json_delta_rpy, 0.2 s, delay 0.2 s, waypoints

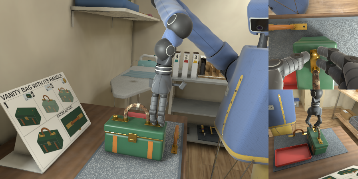R 480 257 162, 0 0 -100, 21 98 0, 14, tips 0 -19 176, 15 18 178, -15 18 178. Camera 497 1051 496, 10 -96 -27, -99 -12 5

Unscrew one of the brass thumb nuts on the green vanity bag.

{"arm": {"position": {"x": -0.4, "y": 0.3, "z": 0.5}, "rotation": {"roll": 0.0, "pitch": 0.1, "yaw": 1.1}, "grip": 0.02, "thumb": {"thumb_x": 0.0, "thumb_y": 7.8, "thumb_z": -2.2}, "index": {"index_x": 0.0, "index_y": -6.7, "index_z": -2.1}, "middle": {"middle_x": 0.0, "middle_y": -6.7, "middle_z": -2.1}}}
